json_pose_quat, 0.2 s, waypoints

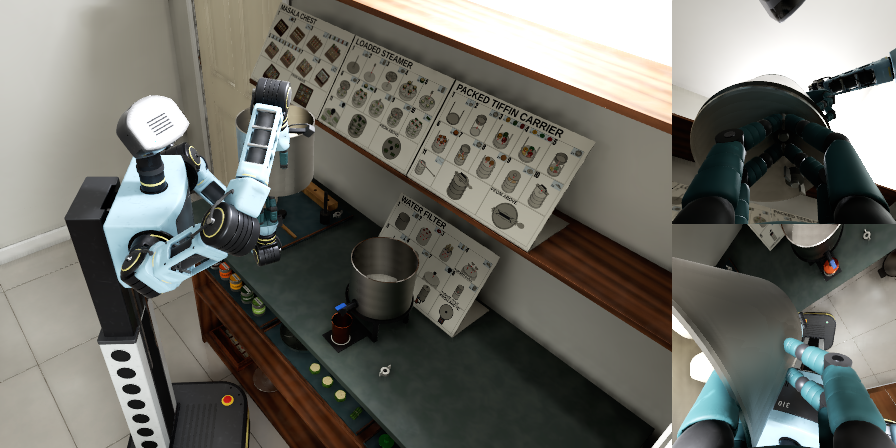R 365 -8 611, 0 31 -95, 0 -95 -31, 0, tips 18 -7 129, 19 7 131, -19 8 131, -19 -5 130. L 327 49 482, 0 1 100, 23 -97 1, 0, tips 18 7 131, 19 -8 131, -19 -8 130, -19 7 130. Base. Camera 398 -1142 1317, 9 78 -62, 100 -7 5
{"right": {"position": [0.365, -0.008, 0.611], "rotation": [0.154, -0.988, 0.000, -0.002], "gripper": 0.000, "thumb": [0.018, -0.007, 0.129], "index": [0.019, 0.007, 0.131], "middle": [-0.019, 0.008, 0.131], "ring": [-0.019, -0.005, 0.130]}, "left": {"position": [0.327, 0.049, 0.482], "rotation": [0.116, -0.001, -0.007, -0.993], "gripper": 0.000, "thumb": [0.018, 0.007, 0.131], "index": [0.019, -0.008, 0.131], "middle": [-0.019, -0.008, 0.130], "ring": [-0.019, 0.007, 0.130]}, "base": [0.000, 0.000, 0.000]}

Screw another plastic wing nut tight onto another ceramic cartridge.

{"right": {"position": [0.364, -0.009, 0.615], "rotation": [0.174, -0.985, -0.001, -0.002], "thumb": [0.019, 0.019, 0.111], "index": [0.019, -0.034, 0.095], "middle": [-0.019, -0.032, 0.097], "ring": [-0.019, 0.033, 0.096]}, "left": {"position": [0.326, 0.050, 0.483], "rotation": [-0.206, 0.001, -0.003, -0.979], "thumb": [0.018, -0.007, 0.124], "index": [0.019, 0.015, 0.118], "middle": [-0.019, 0.014, 0.117], "ring": [-0.019, -0.014, 0.118]}}
